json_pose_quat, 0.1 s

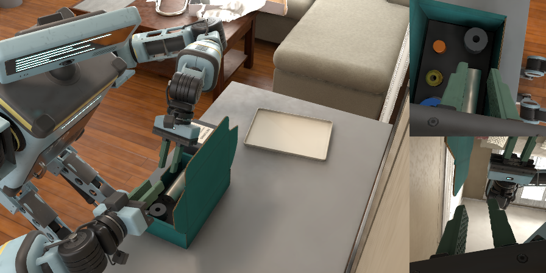R 546 -184 260, 5 100 -7, -93 2 -37, 26. L 472 -17 145, -2 -51 -86, -100 4 0, 26. Base. Camera 957 -694 949, -37 67 -65, 88 47 -2
{"right": {"position": [0.546, -0.184, 0.260], "rotation": [0.574, -0.596, 0.426, 0.367], "gripper": 0.026}, "left": {"position": [0.472, -0.017, 0.145], "rotation": [0.188, 0.667, -0.697, 0.184], "gripper": 0.026}, "base": [0.000, 0.000, 0.000]}

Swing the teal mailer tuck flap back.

{"right": {"position": [0.546, -0.185, 0.260], "rotation": [0.555, -0.579, 0.450, 0.393]}, "left": {"position": [0.471, 0.030, 0.164], "rotation": [0.180, 0.676, -0.693, 0.176]}}
